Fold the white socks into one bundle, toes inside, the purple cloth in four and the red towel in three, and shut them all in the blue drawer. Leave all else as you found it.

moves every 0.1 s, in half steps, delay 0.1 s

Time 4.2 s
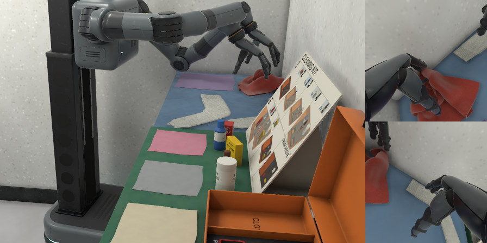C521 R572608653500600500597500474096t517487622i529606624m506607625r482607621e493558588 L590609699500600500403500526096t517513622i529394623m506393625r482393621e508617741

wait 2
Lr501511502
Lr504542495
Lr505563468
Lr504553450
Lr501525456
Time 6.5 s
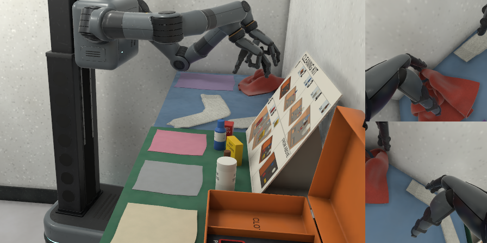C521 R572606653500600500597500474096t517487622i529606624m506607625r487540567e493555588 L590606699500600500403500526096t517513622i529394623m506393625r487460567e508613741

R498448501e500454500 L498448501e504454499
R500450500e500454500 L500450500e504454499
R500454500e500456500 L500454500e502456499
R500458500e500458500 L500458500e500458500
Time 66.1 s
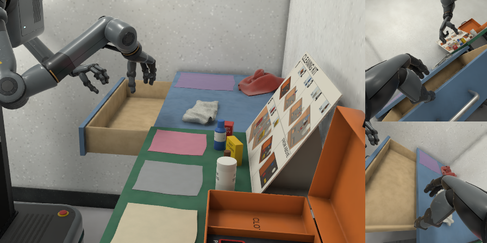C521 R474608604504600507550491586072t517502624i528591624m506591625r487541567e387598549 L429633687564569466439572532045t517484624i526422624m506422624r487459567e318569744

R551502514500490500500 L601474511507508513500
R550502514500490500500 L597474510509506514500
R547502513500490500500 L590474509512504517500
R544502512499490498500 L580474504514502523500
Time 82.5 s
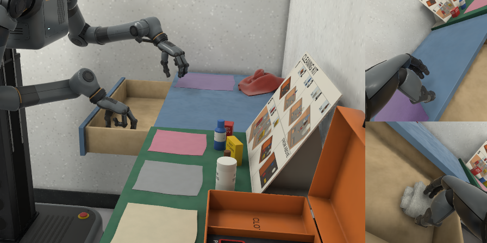C521 R451653619506600500599494490060t517508624i527585625m506585624r487540567e354607564 L500619681515598491418517555045t517484624i526422624m506422624r487459567e396592741

R496434499500500519500 L501500502
R505428496501498515500 L502498506500498500500
R521428488501494510500e539510509 L505496515500492500500
R540430480499490503500 L507494525500488500500
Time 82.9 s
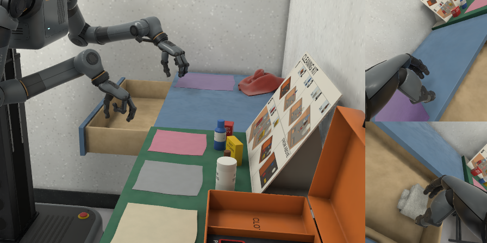C521 R452638618494600501599506492060t517508624i527585625m506585624r487540567e359609568 L500618683515598491417517553045t517484624i526422624m506422624r487459567e396592741

R555434474499488496500 L510492535500486500500
R563438469499486492500 L511492543500482500500
R568440465500484489500 L512490547500480500500
R568440465500482487500 L512488547500480500500
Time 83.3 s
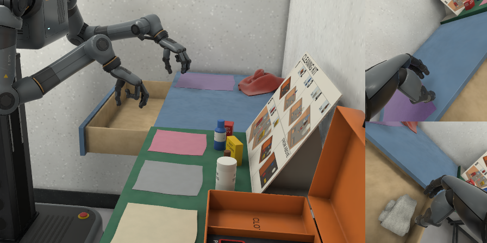C521 R465624612500600500600500503060t517508624i527585625m506585624r487540567e372611566 L502616692516598493411518541045t517484624i526422624m506422624r487459567e394592741

R565444467500484489500 L513490542500482500500
R562446470500486489500 L512492540500482500500
R549456476501488491500 L509494533500486500500
R532472482502492493500 L505496521500490500500
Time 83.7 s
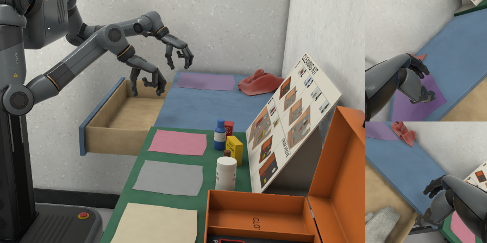C521 R479613605507600501599493514060t517508624i527585625m506585624r487540567e383610563 L505615701517598494406518530045t517484624i526422624m506422624r487459567e393592741

R518486490 L502496512
hold
R502498499
hold
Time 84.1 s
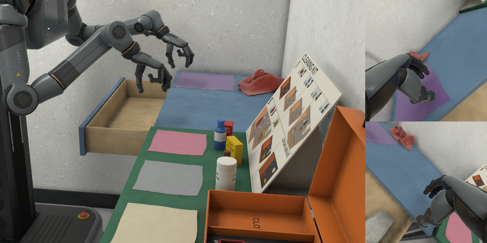C521 R481611604508600502598491515060t517508624i527585625m506585624r487540567e385609562 L505614702517598495405518527045t517484624i526422624m506422624r487459567e393592741

hold
L509504501501498502500t500494500i499506500m500506500
L522510503501498504500t500490500i499511500m500511500
L545520508503496508500t501491499i500504500m500504499r500500499
R500500500 L570530513503494509500t500499500i500501500m500501500r500501500
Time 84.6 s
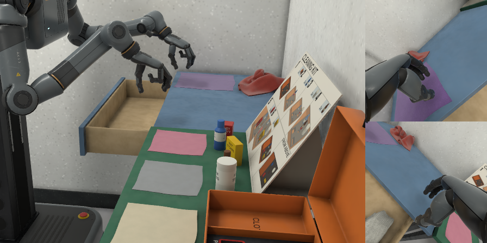C521 R481611604509600502598491515060t517508624i527585625m506585624r487540567e385609562 L510617703514599496404514526029t517476624i526430625m506430624r487459566e399592740

L586538514504492511500t500498500i500503500m500502500
L590540515504492511500t501490498i499507499m500507499r500500499
L581542514503492509500t500499500i500502500m500502500r500500501
L563544510501494508500t500495499i500502500m500502500r500499500
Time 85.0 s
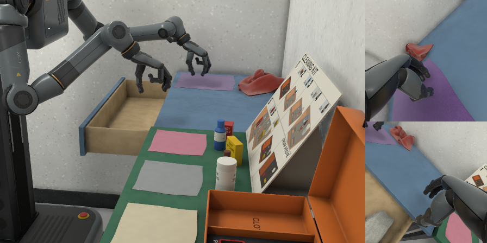C521 R481611604509600501598491515060t517508624i527585625m506585624r487540567e385609562 L529626706505600499402505521020t517470623i525434624m506434624r487460566e417591735

L538544506t501488497i500506499m500506499r500500498
L518542502502498499500t500497500i500502500m500502500r500500499
L504536501t500505501i500498500m500498500r500500501
L500524500500500500500t499510502m500496501
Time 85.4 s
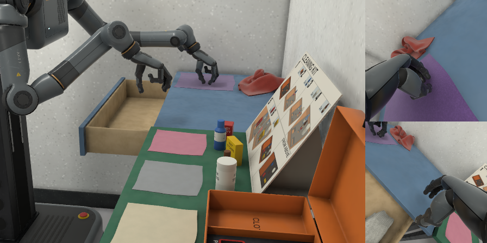C521 R481611604509600501598491515060t517508624i527585625m506585624r487540567e385609562 L534635707502600500402502519015t517467622i525436624m506435624r487460566e422591731

L497514491
L495514479t499507502
L494514458t500507502i500499501
L492514435t501508502i500499501
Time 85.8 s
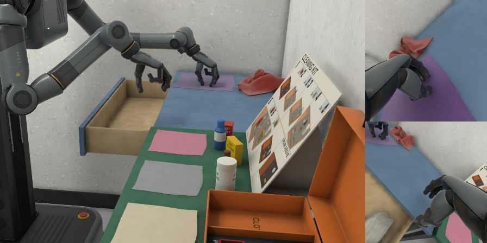C521 R481611604509600501598491515060t517508624i527585625m506585624r487540567e385609562 L534635703503600500402503519021t514471623i525433624m506433624r487459567e423592729

L490516419t503507501
L489516408t504505501
L490516406
L490516404t505502501
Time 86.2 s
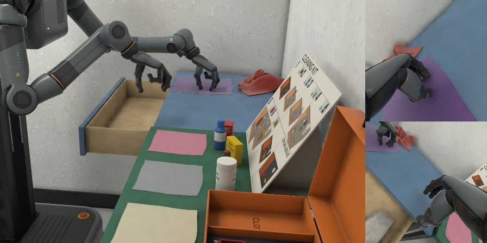C521 R481611604509600501598491515060t517508624i527585625m506585624r487540567e385609562 L532635685502600500402502519026t514476624i525433625m506433624r487459567e425595722

L490518406t505501501
L488518407t506500501
L488518405t506499501
L490518404
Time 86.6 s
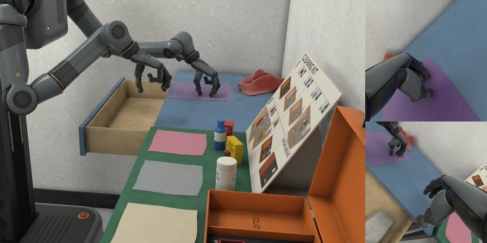C521 R481611604509600501598491515060t517508624i527585625m506585624r487540567e385609562 L531635665502600500402502520026t516476624i525433625m506433624r487459567e428598712

L490518406t505499500
L489518408
L489518408t504499500
L490518412
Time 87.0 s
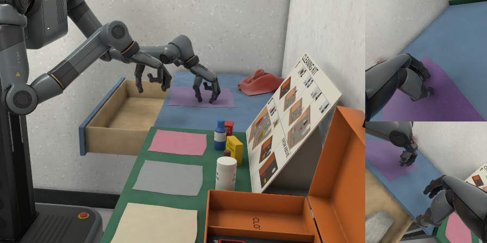C521 R481611604509600501598491515060t517508624i527585625m506585624r487540567e385609562 L529635645502600500402502520024t518473623i525433625m506433624r487459567e431599700

L493518431
L494518451
L495510474t503502501i500500499
L497500491t502502501
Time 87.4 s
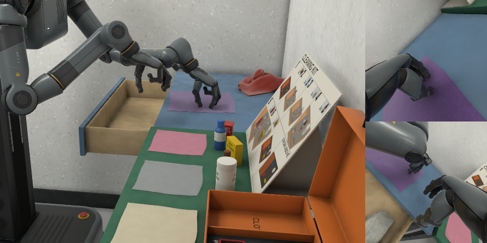C521 R481611604509600501598491515060t517508624i527585625m506585624r487540567e385609562 L528635634502600500402502520023t519472623i525433625m506433624r487459567e433598694

R508502504 L496482506499498498500
R515502512500502500500 L493460522
R528502524499508498500 L488454544499498496500t498500499
R544504535499512498500 L483462567498496494500t497499499e478508552
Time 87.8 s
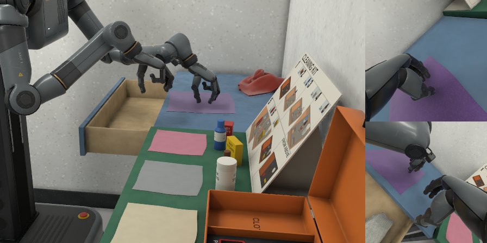C521 R485611606509600501599491512060t517508624i527585625m506585624r487540567e389609564 L526628638504600499402504519025t520474624i525433624m506433624r487459567e431599697

R554508545501512497500e554494526 L481468585498494494500
R560508549501514496500e563486512 L479472592500496494500i500500501
R561508548501516496500e571476498 L477474591500496494500
R561508546501516496500e573472502 L477474591501494496500
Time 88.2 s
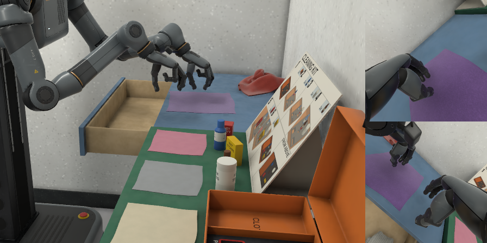C521 R498613617511599500599489501060t517508624i527585625m506585624r487540567e403606567 L522621658509600498402509515024t517473623i525433625m506433624r487459567e422601711

R558508545501514496500e568472508 L478476588501494496500
R556506544501514496500e568468506 L479478584498496494500
R544504535501510497500e556470504 L483482567499498496500
R529504522499506498500e537478502 L490488544501498497500
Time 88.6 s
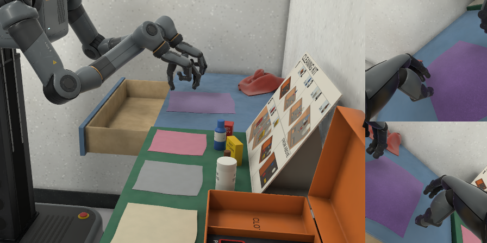C521 R510614626513599499599487492060t517508624i527585625m506585624r487540567e418600569 L518616676513599498402513511024t517473623i525433625m506433624r487459567e413601721

R514502510499504498500e518488502 L495494523
R505500502e506496500
hold
hold
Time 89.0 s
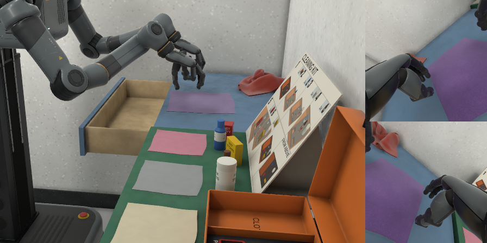C521 R512614627514599498598486490060t517508624i527585625m506585624r487540567e420598569 L517615679514599499402514511024t517473623i525433625m506433624r487459567e412601723

R502502499t500499500i500499500 Lt500501500m500499500
R510510499501498504500t500504500i500496500m500496500 L508508497499498504500t500506500i501494499m500494500
R521520499503498508500 L517520494500496506500t500512500i501488499m500488500
R540538501502496512500e533474497 L530538488502494512500t500513500i501487500m500487500
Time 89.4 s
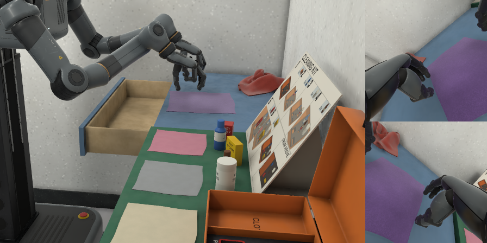C521 R514617627511599499599489491055t517511624i527582625m506583624r487540567e421597570 L519617678511599499401511509034t517478623i526428624m506428624r487459567e414601722

R553554500501492515500i500498500e544464497 L539554484502492516500
R550556497501492515500t501509499i500494500m500495499r500500498e535474509 L538556487501494515500
R536556500501494510500t500501500i500499500m500499500r500500499e526480508 L528554490501496510500m500499500
R520548502501498504500i500501500r500500501e518482496 L513548495499496504500
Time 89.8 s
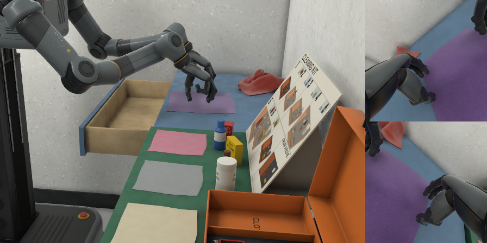C521 R524629627500600500600500496045t517516624i526578625m506579624r487540566e429591571 L526630675500600500400500505052t517487623i527419625m506419624r487459567e422600715

R506540498501500502500r500500501e507492495 L504538499500498500500
R499528498i500502500m500501500e499502498 L498528501
R498518501 L497518499
R498514501 L497516499
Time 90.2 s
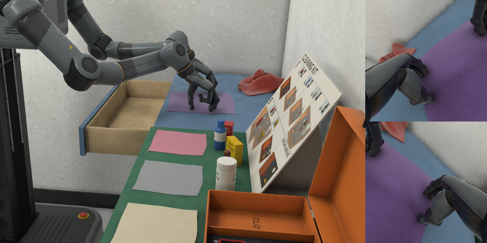C521 R524634627500600500600500496050t517514624i527581625m506580624r487540567e430590570 L527635675501600500400501504052t517487623i527419625m506419624r487459567e422600714

Rt500499500m500501501
Rt501498500
hold
Rt501502500i500497500m500498501 Lt501497501i500503500m500502501
Rt501505500i500495500m500495500 L500514500t501495501i500505500m500505501
L500512500m500505500
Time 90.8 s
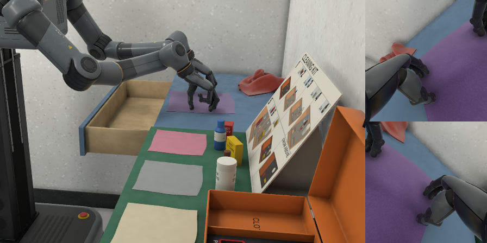C521 R524634627500600500600500496048t516514624i526579625m506579624r487540567e430590570 L527635675501600500400501504049t516487624i526421625m506420625r487459567e422600714

Ri500495500m500495500 Lt501495500i500505500m500505500
Rt500505500i500495500m500496500 Li500505500m500505500
Ri500495500m500496500 L501512502t501495500i500505500m500505500
Ri500495500m500496501 Lt501495500i500505500m500505500
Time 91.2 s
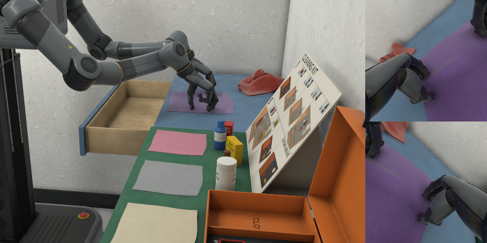C521 R524634628500600500600500496040t516516624i526573625m506573624r487540567e430590570 L527635675500600500400500504041t516484624i526427625m506427624r487459567e422600714

Rt501505500i500495500m500496501 Lt500495500i500505500m500505500
Rt501505500i500495500m500496500 Lt500494500i500505500m500505500
Rt501505500i500495500m500495500 Li500505500m500505500
Rt501506500i500495500m500495500 Lt501494500i499505500m500505500
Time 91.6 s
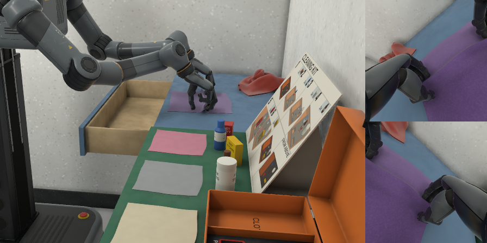C521 R524634628500600500600500496033t516519624i525568625m506568624r487540567e430590570 L526635675500600500400500504032t516481624i525432625m506433624r487459567e422600714

Ri500495500m500496500 Lt501493499i499505500m500505500
Rt500506500i500495500m500496500 Lt501493499i499505500m500505500
Rt500507500i500495500m500496500 Lt500493500i499506500m500505500
Rt500507500i500495500m500496501 Li499505500m500505500
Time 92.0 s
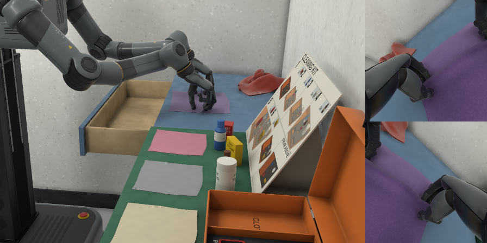C521 R524634628500600500600500496023t516522624i525562625m506563624r487540567e430590570 L527635675501600500400501504019t517474623i525438625m506439624r487459567e422600714

Rt501507500i499495500m500496501 Lt500496500i499506500m500505500
Rt501508499i499494500m500495500 Lt500494500i499506500m500505500
Rt501508500i499494500m500495500 Lt500494500i499506500m500505500
R501512497i499494500m500495500 L501512502t500494500i499506500m500505500
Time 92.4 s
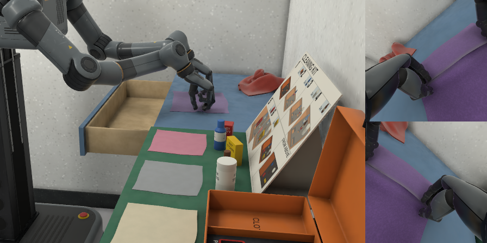C521 R524634628500600500600500496010t517530624i524556625m506557625r487540567e430590571 L527635675501600500400501504008t516470624i524445625m506445625r487459567e422600714

R501506497t500506500i499494500m500495500 L499506503t500493500i499507499m500505500
R501498497t500507500i499493499m500495500 L499496503t500493500m500505500
R501482497t500508499m500494499 L501480502t500493499i500505498m500506499
R499468498t500508499m500494500 L500466500i500503499m500503499
